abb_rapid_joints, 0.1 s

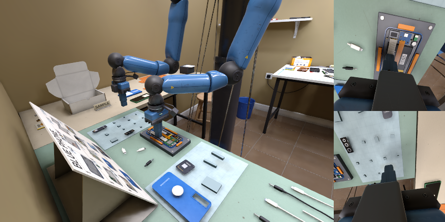R joints 12 5 105 0 -109 -12, 448 -293 903, 1 0 -100, 0 -100 0, 0. L joints -32 14 80 0 -94 -59, 456 -19 837, 1 0 -100, -100 1 -1, 0. Torso joints 748. Base. Camera 835 442 1252, -61 -64 -46, -70 71 -6
T_ROB_R: MoveAbsJ [11.9,4.8,104.6,-0.1,-109.3,-12.1], vmax, fine, tool0;
T_ROB_R: g_MoveTo 0.0;
T_ROB_L: MoveAbsJ [-31.9,14.2,80.3,-0.2,-94.1,-58.7], vmax, fine, tool0;
T_ROB_L: g_MoveTo 0.0;
Set_torso [747.8];
Set_base [0.0,0.0,0.0];

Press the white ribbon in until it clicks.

T_ROB_R: MoveAbsJ [11.9,5.3,104.0,-0.1,-109.5,-12.1], vmax, fine, tool0;
T_ROB_L: MoveAbsJ [-31.8,14.4,78.2,0.0,-92.7,-58.8], vmax, fine, tool0;
Set_torso [746.1];
Set_base [0.2,-0.1,0.0];
